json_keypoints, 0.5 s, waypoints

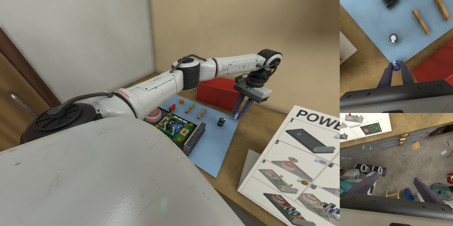R 275 -416 216, 0 0 -100, 0 -100 0, 128. L 630 242 52, 0 0 -100, 15 99 0, 27. Base. Head 58 42. Camera 115 70 439, 40 63 -67, 84 -54 0
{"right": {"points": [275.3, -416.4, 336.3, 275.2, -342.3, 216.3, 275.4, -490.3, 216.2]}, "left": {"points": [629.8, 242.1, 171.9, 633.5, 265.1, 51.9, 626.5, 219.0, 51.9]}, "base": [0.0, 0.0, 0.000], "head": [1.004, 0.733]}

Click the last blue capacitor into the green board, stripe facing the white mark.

{"right": {"points": [275.0, -416.1, 336.4, 274.9, -342.1, 216.5, 275.1, -490.1, 216.4]}, "left": {"points": [540.0, 277.3, 216.2, 541.3, 287.5, 96.2, 539.2, 267.1, 96.2]}, "head": [1.002, 0.733]}
